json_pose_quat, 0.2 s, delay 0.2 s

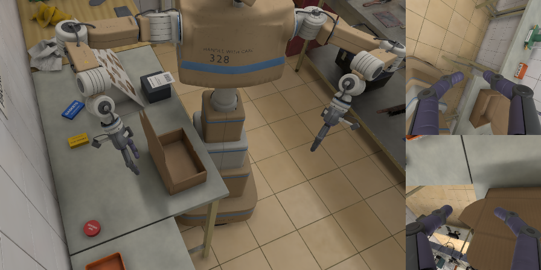R 433 -379 246, 31 34 -89, -94 -4 -34, 67, tips 0 -42 146, 0 41 146. L 427 233 258, 42 -40 -82, 59 -57 58, 30, tips 0 23 146, 0 -23 146. Base. Camera 1036 -273 1189, -59 11 -80, 12 99 5
{"right": {"position": [0.433, -0.379, 0.246], "rotation": [0.236, -0.721, 0.651, 0.001], "gripper": 0.067, "thumb": [0.000, -0.042, 0.146], "index": [0.000, 0.041, 0.146]}, "left": {"position": [0.427, 0.233, 0.258], "rotation": [0.278, 0.877, 0.373, 0.121], "gripper": 0.030, "thumb": [0.000, 0.023, 0.146], "index": [0.000, -0.023, 0.146]}, "base": [0.000, 0.000, 0.000]}

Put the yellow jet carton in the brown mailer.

{"right": {"position": [0.380, -0.424, 0.172], "rotation": [0.268, -0.713, 0.644, -0.075], "index": [0.000, 0.042, 0.146]}, "left": {"position": [0.428, 0.233, 0.258], "rotation": [0.278, 0.877, 0.374, 0.121], "gripper": 0.031, "thumb": [0.000, 0.024, 0.146]}, "base": [0.000, 0.000, -0.001]}
